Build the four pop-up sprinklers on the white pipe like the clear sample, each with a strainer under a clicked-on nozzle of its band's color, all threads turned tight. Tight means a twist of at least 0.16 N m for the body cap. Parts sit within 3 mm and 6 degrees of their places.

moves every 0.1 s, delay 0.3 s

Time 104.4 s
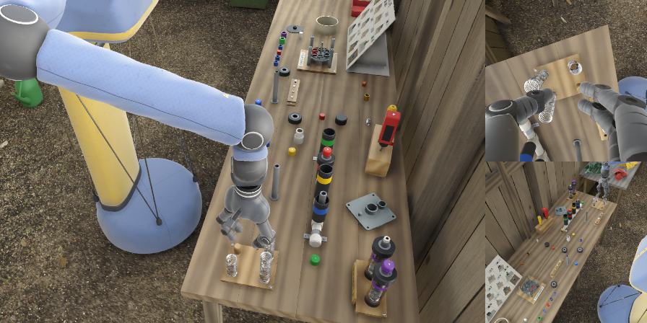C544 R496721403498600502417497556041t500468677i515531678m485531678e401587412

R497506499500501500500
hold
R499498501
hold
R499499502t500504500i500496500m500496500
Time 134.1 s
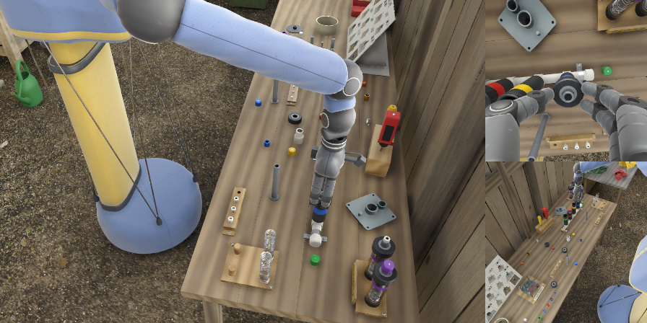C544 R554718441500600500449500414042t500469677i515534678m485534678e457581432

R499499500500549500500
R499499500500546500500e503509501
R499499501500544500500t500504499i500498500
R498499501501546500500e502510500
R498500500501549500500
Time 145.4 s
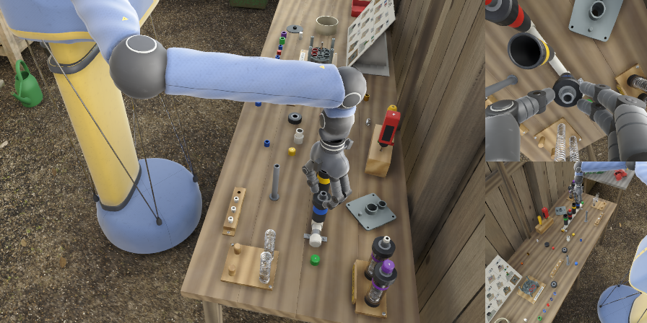C544 R554719441501600500557500418037t500470676i515531678m485529678e449607429

hold
R499498501500500500500
hold
Ri500496499m500496500
hold
R499498501
hold
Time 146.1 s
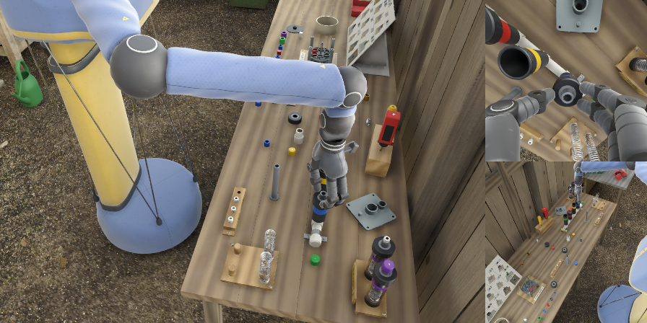C544 R554718441500600500542500409036t500471676i515530678m485529678e449608429

hold
Rt500505499m500496499
hold
R499500502t500502500i500499500m500498500
R499501502500498500500t500499500i500501500m500501500
R499502502500493500500t500497500i500502500m500502500
R499502502500488500500t500496500i500503500m500503500
R499501502499479500500t500495500i500504500m500505500
R500500502499468500500t500491500i500508500m500509500
R500499502500460500500t500491500i500508500m500509500
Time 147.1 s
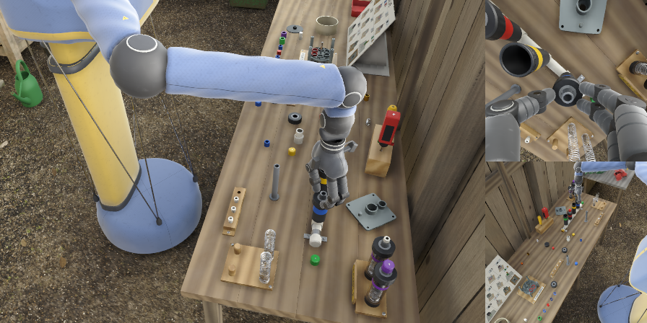C544 R554719441500600500550500414038t500469676i515531678m485530678e449607429

R499498501500454500500t500494500i500505500m500507500e504493501
R498497501500452500500t500499500i500501500m500502500
R499497501499451500500i500499500m500499500
R499497501499451500500
R499490501499451501500e505489502
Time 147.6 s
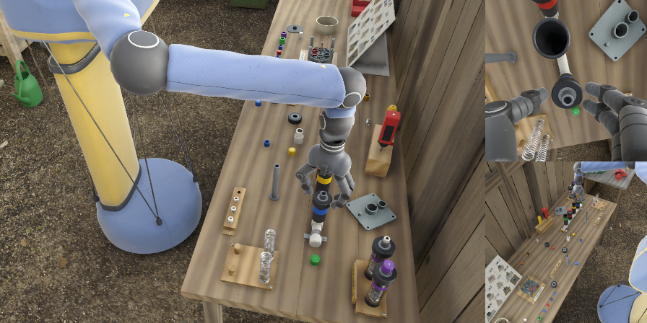C544 R554719441500600500596500470057t500460676i515539678m485539678e449604429

R499483501499450501500e503485501
R500495501500457500500e504492502
R499515501500467500500
R499518501500481500500
hold
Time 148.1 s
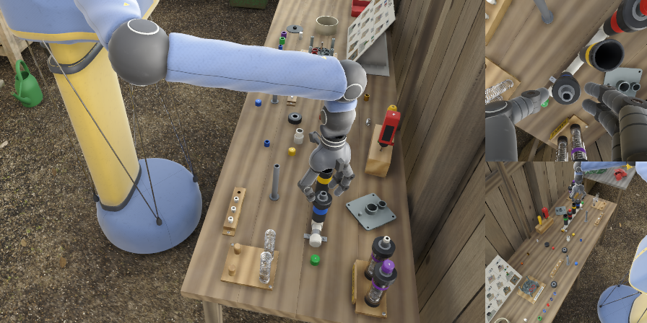C544 R554716441500600500583500555055t500461676i515538678m485538678e450599428

R499500501
hold
Rt500502500i500498500m500498500
R499497501499501500500t500504500i500495500m500495500
R499498501499503500500
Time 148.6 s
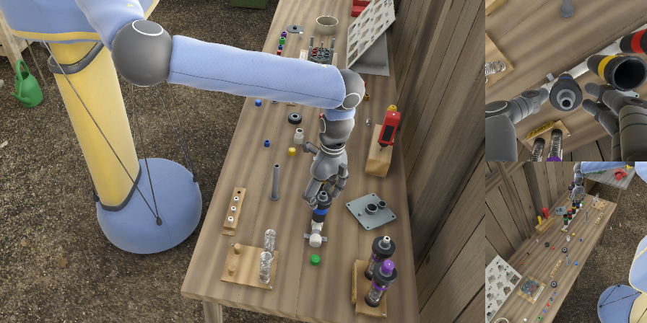C544 R554722441500600500573500568055t500461676i515538678m485538678e451600429

R499498501500512500500t500504500i500496500m500495500
R499499501500522500500t500499500i500496500m500500501
R499499501500534500500i500496500
R499498502501544500500t500504499i500497499m500496499e501509502
R499498502501549499500t500512498i500493499m500491498
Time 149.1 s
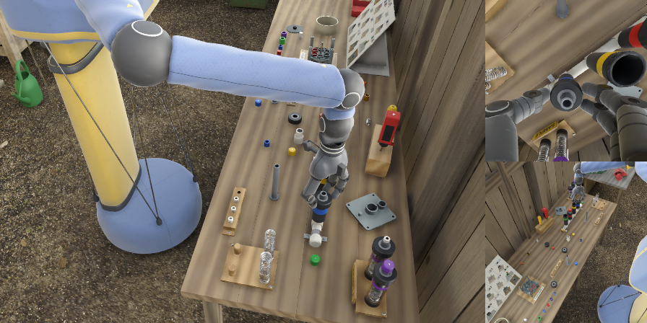C544 R554721440500600500584500555047t500464676i515533678m485535678e451601429

R499498501500550499500t500518496i500489497m500486496
R499498501500550500500i500488497e503510503
R499498502501550500500t500516495i500486496m500485496
R499498501500551500500t500516496
R498498501500550500500i500487497e500508502
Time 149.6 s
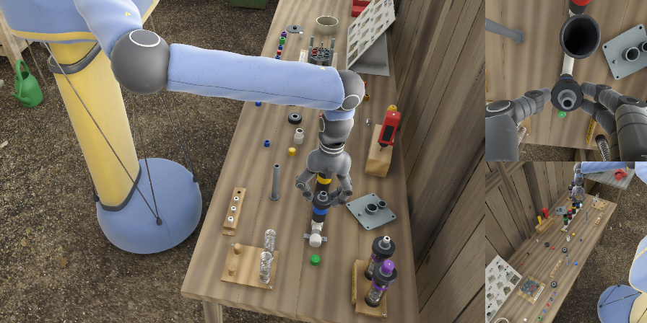C544 R554722441500600500596500471044t500466676i515532678m485534678e450606429

R498497501500541500500
R496498500500530500500
R496499500500517500500
R496499500500507500500
hold
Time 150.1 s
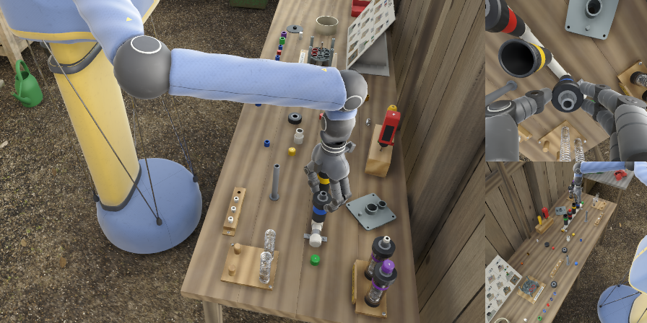C544 R555721441500600500552500415043t500467676i515530677m485535678e450608429

hold
Rt500509498i500494499m500489498
R495498499t500502500i500499500m500498500
Rt500499500i500501500m500501500
R495496499t500498500i500502500m500502500
R496486500t500497500i500502500m500503500
R497478501e504489500
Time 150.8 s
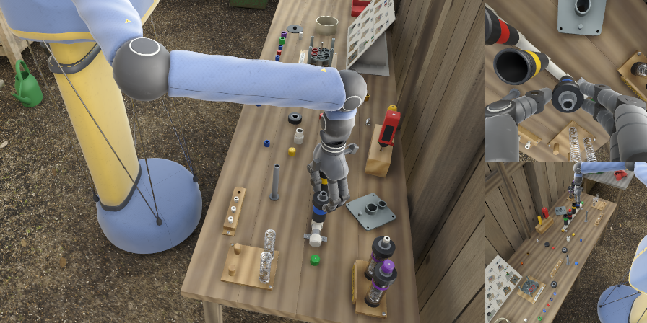C544 R555721441501600500544500410045t500466677i515531678m485536679e449609429

R499482502i500501500m500500499e506489501
Ri500502500m500499500e505495502
Rt500499500i500503500
Rm500499500
R499498501
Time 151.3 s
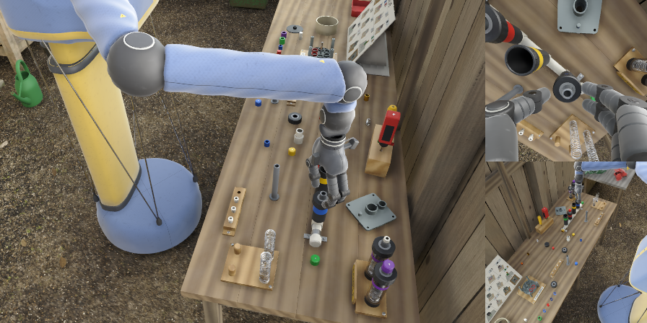C544 R553715441500600500543500410051t500463677i515534678m485538678e448605428

hold
R498491502500498500500t500509500i500491500m500491500
R497480502500496500500t500512500i500488500m500488500e502485499
R491475503499484500500t500512500i500488500m500488500e497479496
R481478505499467500500t500503499i500498499m500497499e489484492
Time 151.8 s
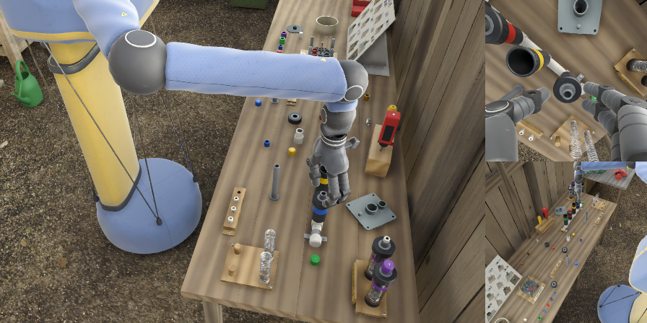C544 R554715441500600500543500410052t500462677i515537678m485537678e448604428

R474487506500455500500t500508497i500494498m500493498e481489489
R472496505500451501500t500503500i500498500m500498500e480494490
R473500505499450501500t500508498i500493499m500494499e483496492
R474504506500451500500t500511497i500491498m500491498e482498492
R474506507500450500500t500497501i500501501m500500501e481498492
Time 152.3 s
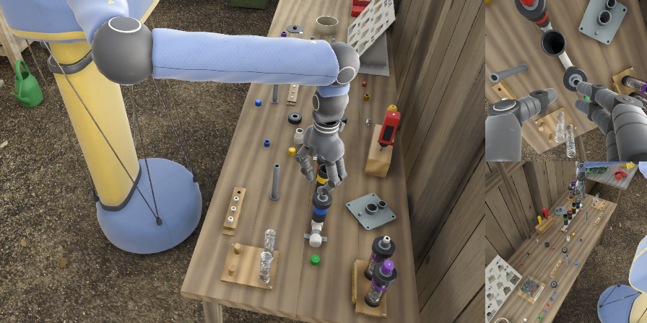C544 R545706443501600500583499444025t500476675i515524677m485524677e440596423

R472508506500451500500e480500492
R473507506500451500500i500505502e482501493
R473508505500451500500e481500493
R473511506500450500500e483500494
R473511506500450500500m500501500
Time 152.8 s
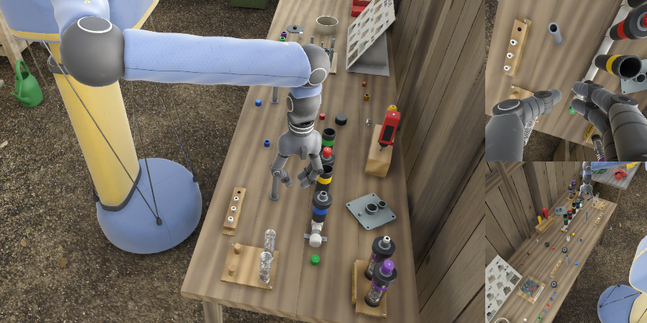C544 R531710445501600500595499532022t500477676i515522678m485521678e429594418

R474511507500450500500
R473514506500451501500
R473514506500450501500e488501497
R473514506500450500500e485499496
R474515506500450500500e487502497
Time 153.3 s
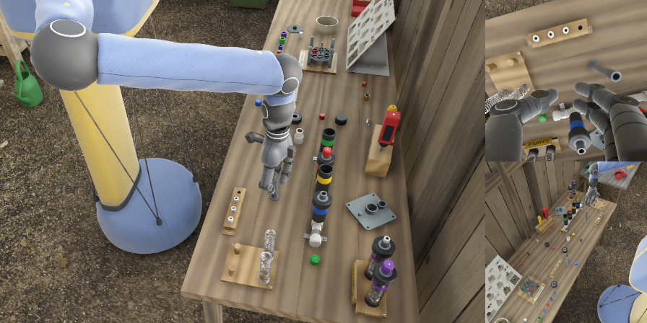C544 R519715448501600501540498592025t500476676i515523678m485523678e420594416

R473517506500451500500e487505497
R474517505500451500500e490502498
R473520506499451500500e490504498
R476519506499454500500e490505498
R478519505500461500500e493505499
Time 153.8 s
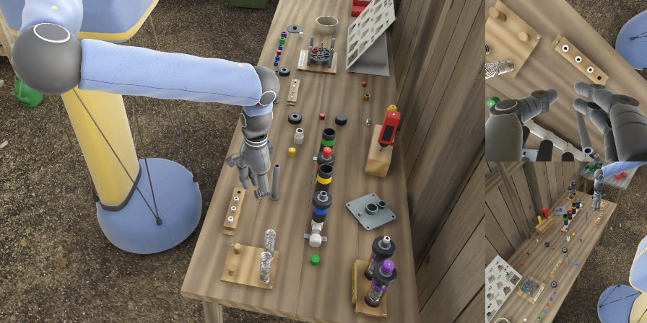C544 R505724451499600502451498587025t500476676i515523678m485523678e413595414

R484516503500471500500e494504499
R489514503500481500500e497508500
R493510502500490500500
R497503502500496500500
R500498501
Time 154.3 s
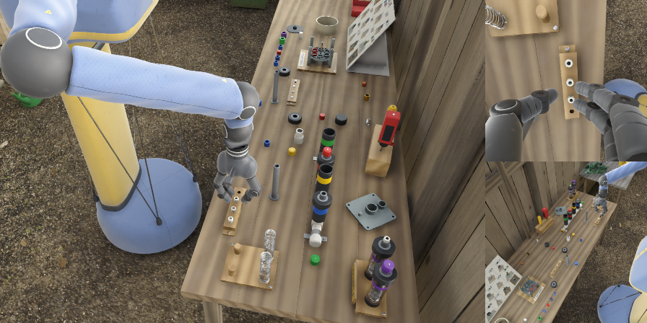C544 R493736453498600500403498525025t500476676i515523678m485523678e408597413

hold
hold
hold
R499505502t500504500i500496500m500495500
R499512502i500495500
R499514501t500504500i500495500m500494500
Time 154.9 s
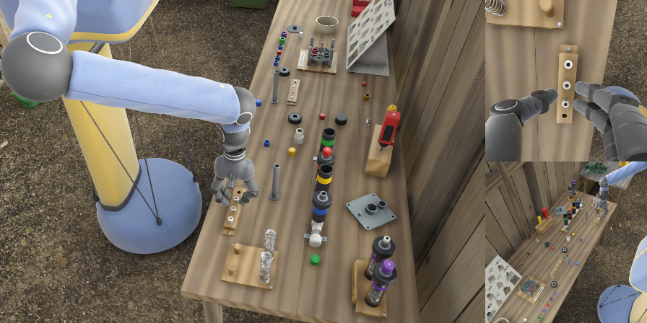C544 R492738453498600501402498520025t500476676i515523678m485523678e408598413

R499512501t500504500i500495500m500494500
R499509501t500504500i500495500m500494500
R499507502t500504500i500495500m500494500
Rt500504501i500495500m500494500
R499500501t500504501i500499500m500494500
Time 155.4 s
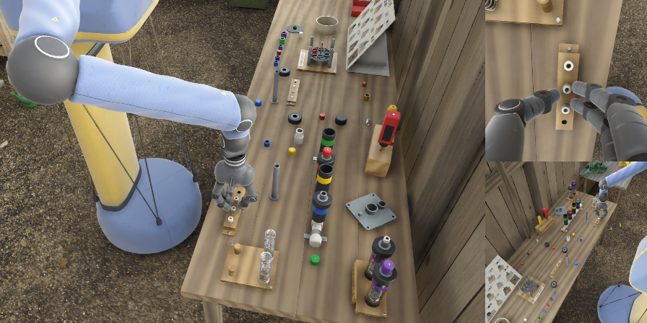C544 R492744453498600501402498520013t500481676i515517678m485516678e411601414

Rt500501500i500499500m500499500
Rt500503498i500496499m500499499
R500498501i500496498
R500493501t500505498i500494498m500497499
R500485501
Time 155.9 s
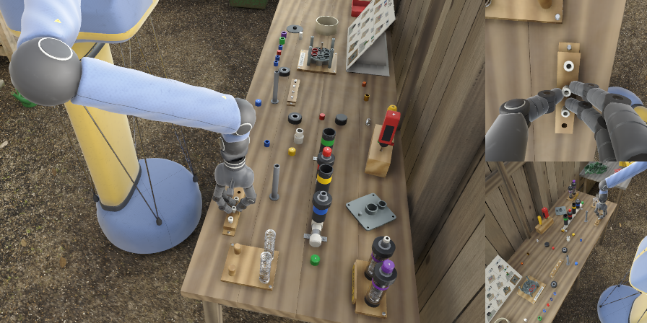C544 R492746453498600501402498520005t500484677i515514679m485509678e411601414

R502472501
R507462500
R518458498
R529458497e517488503
R539461496e525489505
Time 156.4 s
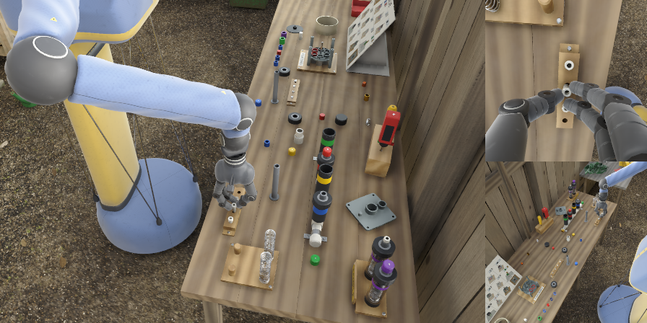C544 R493738453498600501402498520002t500485676i515514678m485507677e408598413

R544464494e531489507
R545469494
R547472494
R548475494
R549478494e542487515
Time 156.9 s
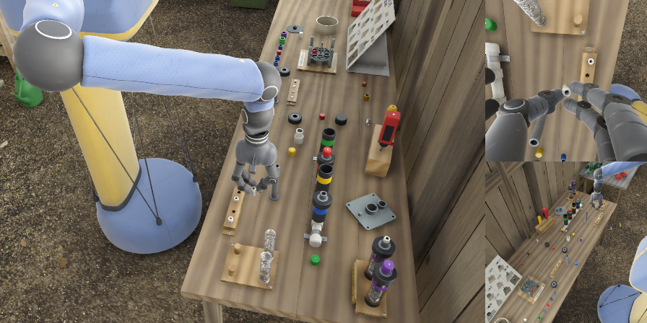C544 R511718450498600501402498520002t500485676i515514678m485506677e420592416

R551480494
R551483493
R543490494
R536494495e537480520
R526497497
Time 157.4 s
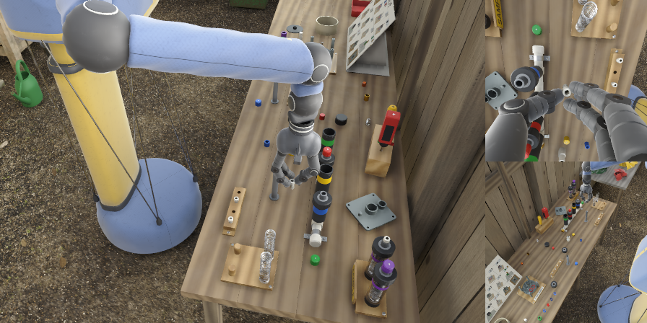C544 R539707446497600501402497520002t500485676i515514678m485506677e442587424

R517498498
R506502500
hold
hold
hold
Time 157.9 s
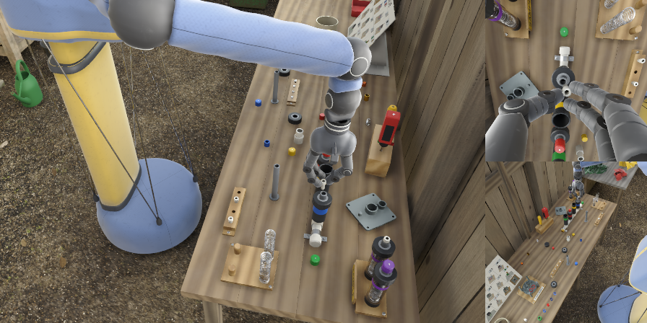C544 R554706443497600501402497520002t500485676i515514678m485506677e455582431

R499501501499500503500
R500503500498500506500e525498517
R501504500498500505500
R500502501e513497509
R498502500
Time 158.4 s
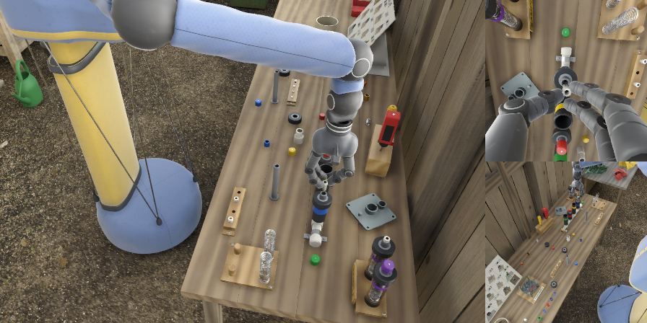C544 R554707443495600500402495520002t500485676i515514678m485506677e459581433

R497505501
R498510501
R500510502
R500509502
R499505501
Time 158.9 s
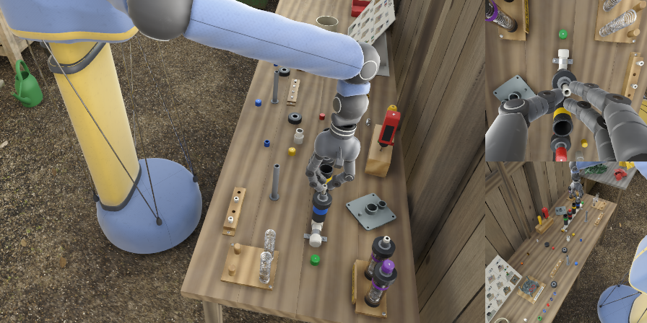C544 R554710442492600499402492520002t500485676i515514678m485506677e461581435

R499501501
R498499501
hold
hold
R499499501t500502499i500495499
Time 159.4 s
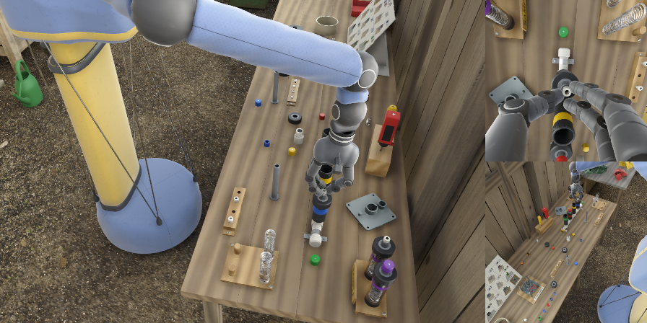C544 R555714442492600499402492520002t500485676i515514678m485506677e462582435

Rt500501500i500498500
R499500501t500499500i500501500m500501500
Rt500498500i500502500m500503500
R499498501t500497500i500503499m500504500
R499495502t500495500i500505500m500505500
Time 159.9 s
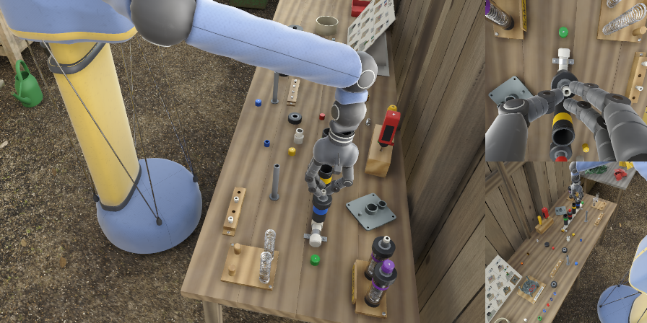C544 R555714442492600499402492520003t500485677i515514679m485506677e462583435

R499485503t500487500i500512500m500516501
R497474508t500486500i500513500m500520501
R493468523500502500500t500490500
R489469539500503500500e497486499
R486476550500504501500e500488501
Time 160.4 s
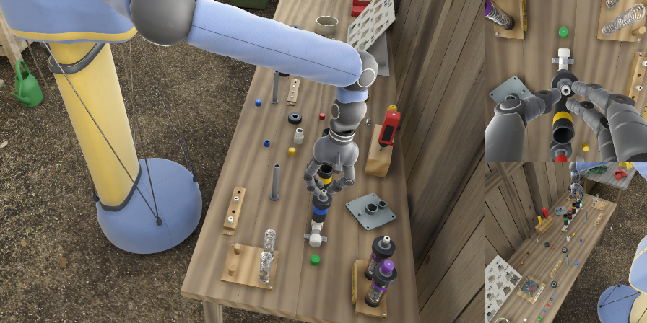C544 R554711443492600499402492520022t500475677i515523679m485517678e460580434

R486485554500504501500e505485505
R485493556500504500500e508488507
R485497557501505500500e508495506
R484500557501505500500
R484502556501505500500
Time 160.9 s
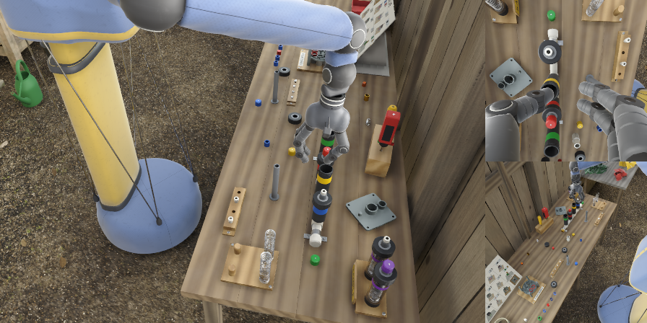C544 R549699465492600498404493526039t500468677i515530679m485530678e460572435

R484504556501504500500
R485505556501504500500e515507510
R484507557501505500500e517507512
R485507556501505499500e518507514
R485508556501504499500
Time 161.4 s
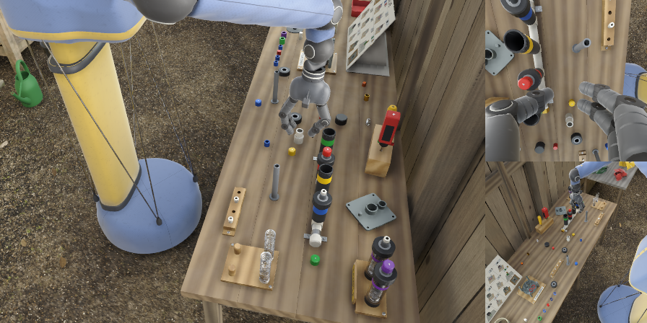C544 R541701495493600499406494534039t500468677i515530679m485530678e466573439

R485509555501504500500
R485511554501504500500
R484513555501505500500e524514521
R485514554501505499500e524515523
R485514554501504499500e524515524
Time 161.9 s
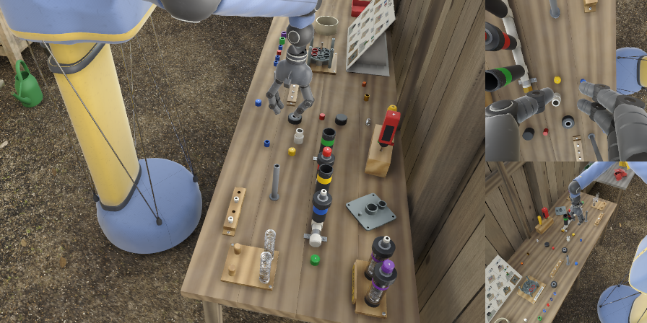C544 R534705521494600500409495541039t500468677i515530679m485530678e475577446

R484516553501504499500e524517526
R485516553501504499500e525518528
R485519553501504500500e525522531
R486520552501504499500e524524534
R485523551501504499500e522526534
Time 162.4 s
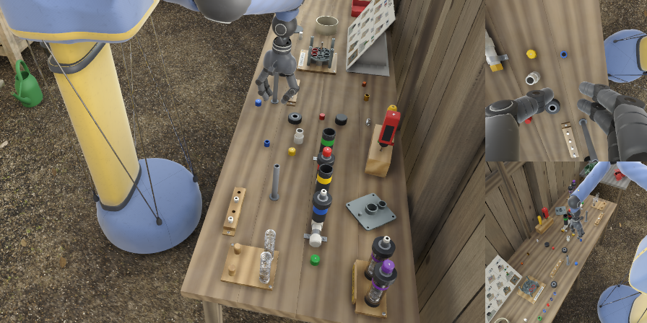C544 R526714553496600501413496549039t500468677i515530679m485530678e492586463

R487522550501504499500e521524536
R486529548500504500500e520530538
R488530544500504500500e516531535
R490531535e511529529
R492529524501502499500e506524521
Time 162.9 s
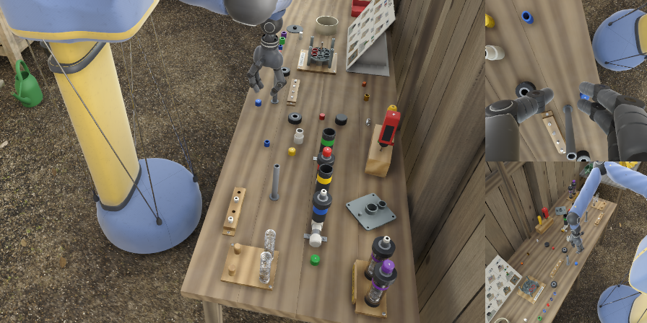C544 R519727580496600502417496556039t500468677i515530679m485530678e505599484

R495523514e502518511
R497516506e499515504
R499507502500500500500
hold
R500499502
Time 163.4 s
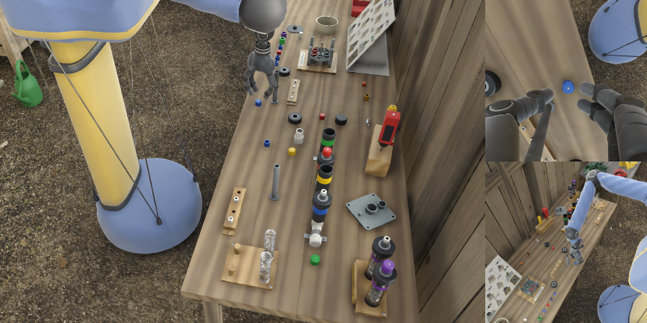C544 R515742594497600502420496559039t500468677i515530679m485530678e509610495

hold
R499499501
hold
R499499500
R499499500
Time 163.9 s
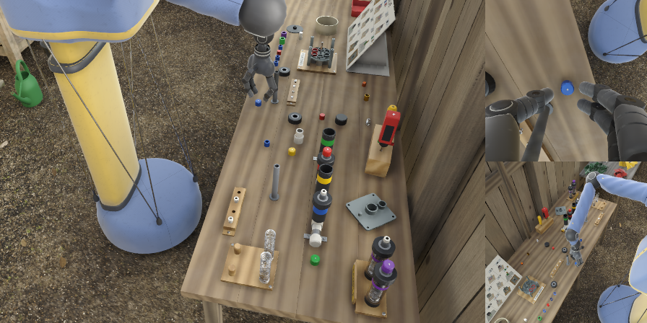C544 R515743594497600502419496559039t500468677i515530679m485530678e509611495

hold
hold
hold
R499506501t500505500i500494500m500495500
R499513501
R499514500t500505500i500494500m500495500
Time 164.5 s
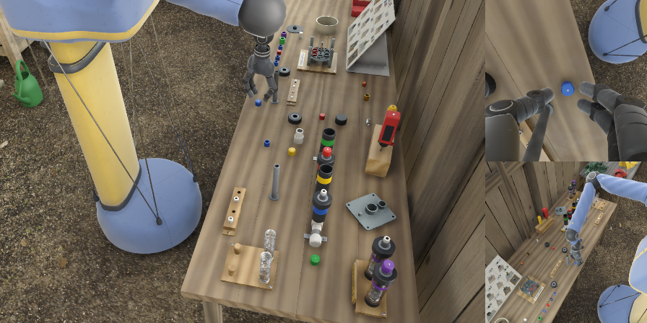C544 R515743594497600502420496559039t500468677i515530679m485530678e509611495

R499512501t500505500i500494500m500495500
R499510501t500505500i500494500m500495500
R499507501t500505500i500494500m500495500
R499503501t500505500i500494500m500495500
R499501501t500505500i500494500m500495500
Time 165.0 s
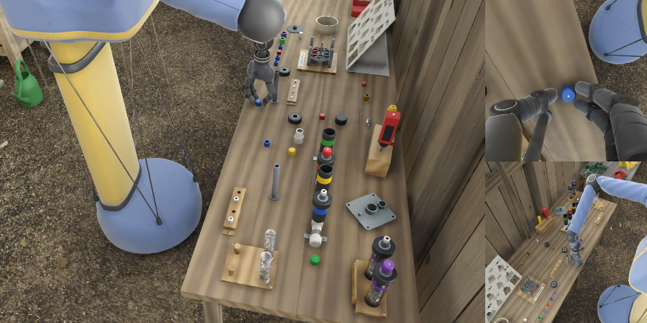C544 R515750593497600502419496559023t500476677i515521679m485523678e509616496

Rt500500499i500498499m500495500
Rt500506498i500495498m500496499
R499499501t500517493i500487494m500488495
R499493501t500527488i500480491m500481491
R499485500t500528486i500478490m500479490
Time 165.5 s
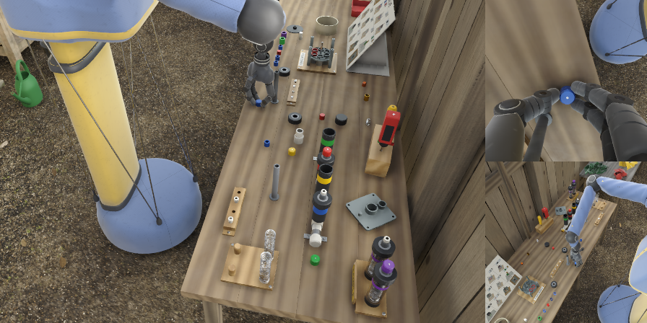C544 R515751593497600502419496559016t500479676i515517678m485518679e508616496

R500473497
R501463493500499500500i500478491e499475487
R504457484500498500500e496467479
R506457474500498500500m500479491e491466472
R509460465500497500500e485468464
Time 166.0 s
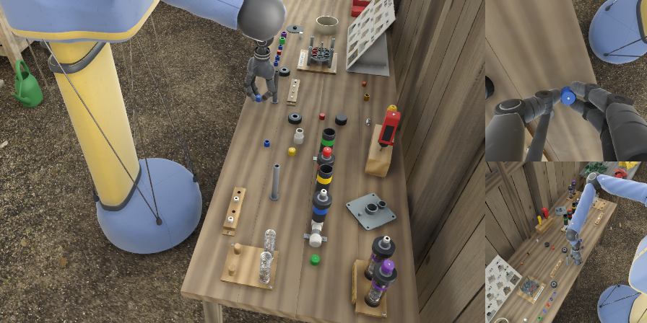C544 R515743592497600502419496559012t500482675i515516678m485517678e508613494

R510466458500497501500e481471462
R512472454500497501500
R513476453499496500500
R513479452499495500500
R513483452499496500500
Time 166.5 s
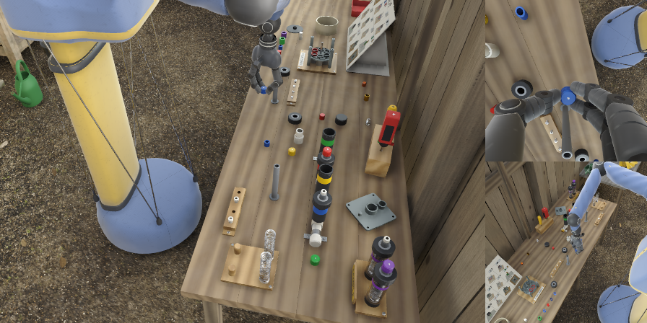C544 R520722572497600503416496555012t500482675i515516678m485517678e500593474

R513486450499496500500e473484466
R513487449499496500500
R513488449500496500500
R513490449500496500500
R513491448499496500500e475492477
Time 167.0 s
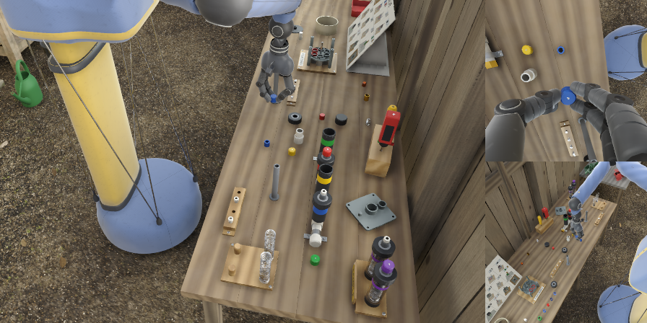C544 R528713544497600502412496547012t500482675i515516678m485517678e485584455

R514492448499496500500e477490480
R514492449499495500500
R513493449499495500500
R513493448499496500500
R513493447499496500500e481495486
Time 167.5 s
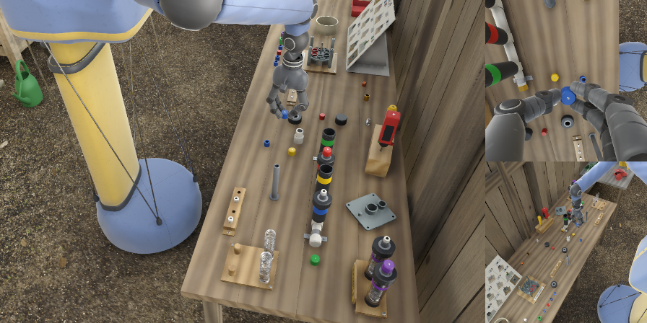C544 R535709516496600502408496540012t500482675i515516678m485517678e471579442

R513494448499496499500e483496488
R513494449499496499500e485496490
R513494449499496500500
R514494448499496500500
R514493448499496499500
